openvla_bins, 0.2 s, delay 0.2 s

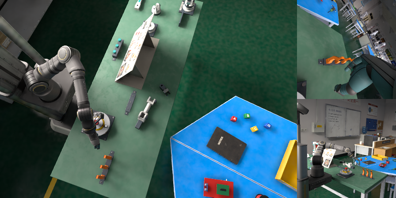R -285 242 1060, -16 43 89, 35 87 -36, 27, tips 13 12 105, 12 66 105, 6 37 62. Base. Camera 1212, 0 -32 -95

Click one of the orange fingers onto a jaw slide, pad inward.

132 146 121 121 114 103 85 128 128 128 128 128 128 128 128 128 128 128 128
